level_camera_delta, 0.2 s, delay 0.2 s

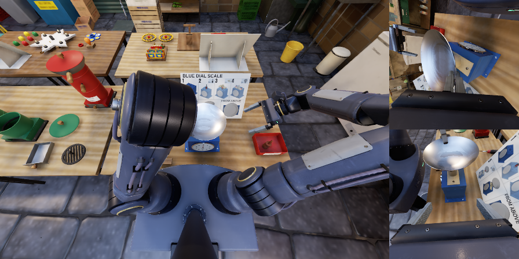R 259 526 330, -72 69 0, -1 0 100, 110. L -43 530 306, 71 69 16, -67 73 -16, 3. Base. Head 0 62. Camera 787, 0 88 47, 100 0 0

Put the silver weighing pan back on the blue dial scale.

R500500500 L499503500500500500498 B500500500 E500500
